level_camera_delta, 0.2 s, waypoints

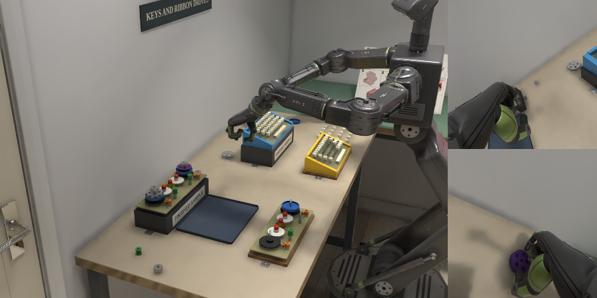R 148 855 2155, 0 100 0, -72 0 69, 31, tips 16 15 108, 16 78 109, 6 43 74, -10 40 66, -22 39 59. L 59 685 1570, 0 100 2, 93 1 -38, 8, tips 17 -30 107, 18 -64 108, 6 -43 74, -10 -40 66, -21 -39 60. Base. Camera 1687, 0 41 91, 100 0 0

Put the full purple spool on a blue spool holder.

R500508500500500500499t499500501i500500500m501500499r500501499l501500500 L500500500500500500501t500501500i499500500m500500500r500500499l500500500 B499500500
